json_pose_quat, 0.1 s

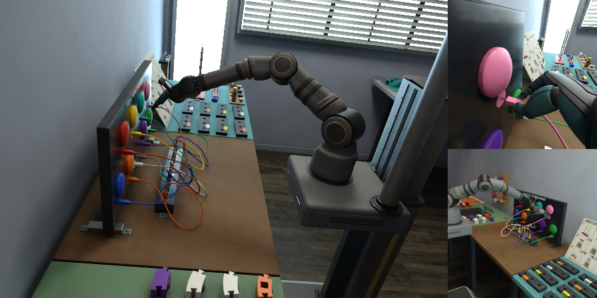R 666 -301 215, 68 -3 -73, -4 -100 1, 0, tips 14 31 104, 13 50 105, 6 38 54. Base. Camera 488 941 734, -7 -88 -48, -99 2 12
{"arm": {"position": [0.666, -0.301, 0.215], "rotation": [0.010, 0.931, -0.016, 0.365], "gripper": 0.000, "thumb": [0.014, 0.031, 0.104], "index": [0.013, 0.050, 0.105], "middle": [0.006, 0.038, 0.054]}, "base": [0.000, 0.000, 0.000]}

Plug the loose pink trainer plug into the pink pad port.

{"arm": {"position": [0.674, -0.299, 0.216], "rotation": [-0.005, 0.930, 0.023, 0.368], "thumb": [0.019, 0.062, 0.087], "index": [0.020, 0.020, 0.087], "middle": [0.005, 0.038, 0.053]}}
